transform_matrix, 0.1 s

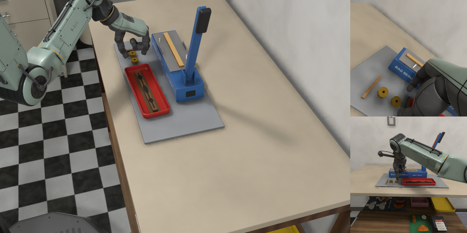R 480 353 63, 0 1 -100, 100 -4 0, 26, tips 20 25 148, 20 87 150, 8 52 89, -13 48 80. Camera 263 -754 838, 22 69 -69, 95 -31 -1
matrix: 0.043 0.999 0.002 0.480 0.999 -0.043 0.005 0.353 0.005 0.002 -1.000 0.063; gripper: 0.026; thumb: 0.020 0.025 0.148; index: 0.020 0.087 0.150; middle: 0.008 0.052 0.089; ring: -0.013 0.048 0.080

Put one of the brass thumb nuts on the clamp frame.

matrix: 0.139 0.990 -0.025 0.480 0.990 -0.139 0.006 0.361 0.003 -0.025 -1.000 0.047; gripper: 0.015; thumb: 0.020 0.033 0.148; index: 0.021 0.078 0.150; middle: 0.008 0.053 0.089
